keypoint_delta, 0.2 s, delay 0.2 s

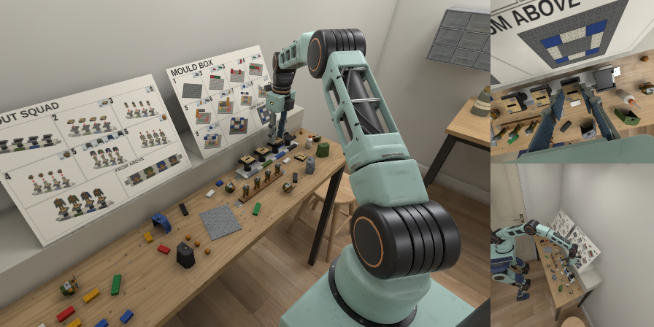R 127 549 885, -1 100 -1, 70 1 71, 39. Base. Camera 635, 1 61 79, 100 -1 0

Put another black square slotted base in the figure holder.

R500510500507500507494500494
